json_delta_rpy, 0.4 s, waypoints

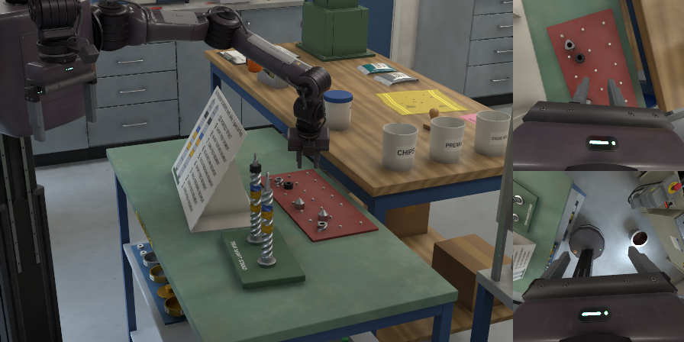R 396 -199 468, 0 0 -100, 0 -100 0, 110. L 415 616 114, -21 35 -91, 84 55 2, 34. Base. Camera 1398 -1026 924, -53 75 -40, 82 58 0

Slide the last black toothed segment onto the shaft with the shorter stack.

{"right": {"position": {"x": 0.0, "y": 0.1, "z": 0.0}}, "left": {"position": {"x": -75.2, "y": 24.6, "z": -26.9}, "rotation": {"roll": 3.9, "pitch": 3.9, "yaw": 23.9}}, "base": {"forward": 0.1, "left": 0.0, "turn_left": 0.0}}
